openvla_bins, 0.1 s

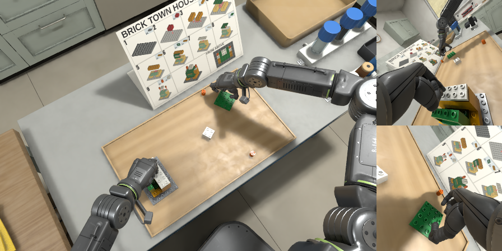R 128 -109 960, 8 42 91, -88 -40 26, 28, tips 12 11 90, 13 68 91, 6 36 62, -8 33 55, -18 33 50. L -96 134 792, 19 13 97, -37 93 -5, 0, tips 17 -36 68, 15 -37 103, 5 -37 62, -8 -34 55, -19 -32 50. Base. Camera 1733, 1 -38 -93

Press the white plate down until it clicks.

128 128 128 128 128 128 89 128 128 128 128 128 128 128 128 128 128 128 128 128 128 128 128 128 128 128 128 128 0 128 128 128 128 128 128 128 128 128 128 128 128 128 128 128 128 128 128
